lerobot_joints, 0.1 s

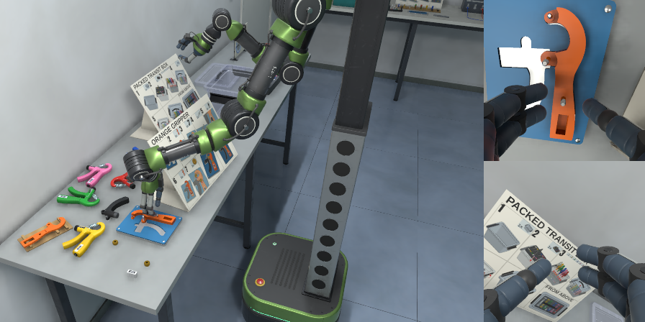R joints -20 9 123 4 -96 58, 612 -90 411, 87 -20 -45, 23 -65 73, 24, tips 0 -21 146, 12 20 147, -12 20 147. L joints 40 21 58 31 -103 53, 468 474 65, 0 3 -100, 4 -100 -3, 33, tips 0 26 145, 12 -24 146, -12 -24 147. Torso joints 838. Base. Camera -151 1424 1035, 25 -78 -57, -95 -32 3
{"right_j1.pos": -20.2, "right_j2.pos": 8.6, "right_j3.pos": 123.1, "right_j4.pos": 3.8, "right_j5.pos": -96.2, "right_j6.pos": 58.1, "right_grip.pos": 19, "right_thumb_x.pos": 0.0, "right_thumb_y.pos": -20.8, "right_thumb_z.pos": 145.6, "right_index_x.pos": 11.5, "right_index_y.pos": 19.9, "right_index_z.pos": 146.9, "right_middle_x.pos": -11.5, "right_middle_y.pos": 19.9, "right_middle_z.pos": 146.9, "left_j1.pos": 39.6, "left_j2.pos": 20.7, "left_j3.pos": 58.4, "left_j4.pos": 30.7, "left_j5.pos": -102.7, "left_j6.pos": 53.3, "left_grip.pos": 26, "left_thumb_x.pos": 0.0, "left_thumb_y.pos": 25.9, "left_thumb_z.pos": 145.1, "left_index_x.pos": 11.5, "left_index_y.pos": -23.9, "left_index_z.pos": 146.4, "left_middle_x.pos": -11.5, "left_middle_y.pos": -24.0, "left_middle_z.pos": 146.6, "t1.pos": 837.8, "forward.pos": 0.0, "left.pos": 0.0, "turn_left.pos": 0.0}

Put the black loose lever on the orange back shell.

{"right_j1.pos": -20.2, "right_j2.pos": 8.6, "right_j3.pos": 123.1, "right_j4.pos": 3.8, "right_j5.pos": -96.2, "right_j6.pos": 58.1, "right_grip.pos": 19, "right_thumb_x.pos": 0.0, "right_thumb_y.pos": -21.1, "right_thumb_z.pos": 145.7, "right_index_x.pos": 11.5, "right_index_y.pos": 20.1, "right_index_z.pos": 147.0, "right_middle_x.pos": -11.5, "right_middle_y.pos": 20.1, "right_middle_z.pos": 147.0, "left_j1.pos": 39.6, "left_j2.pos": 20.7, "left_j3.pos": 58.9, "left_j4.pos": 30.8, "left_j5.pos": -103.1, "left_j6.pos": 53.7, "left_grip.pos": 26, "left_thumb_x.pos": 0.0, "left_thumb_y.pos": 25.6, "left_thumb_z.pos": 145.0, "left_index_x.pos": 11.5, "left_index_y.pos": -24.2, "left_index_z.pos": 146.3, "left_middle_x.pos": -11.5, "left_middle_y.pos": -23.7, "left_middle_z.pos": 146.5, "t1.pos": 837.8, "forward.pos": 0.0, "left.pos": 0.0, "turn_left.pos": 0.0}
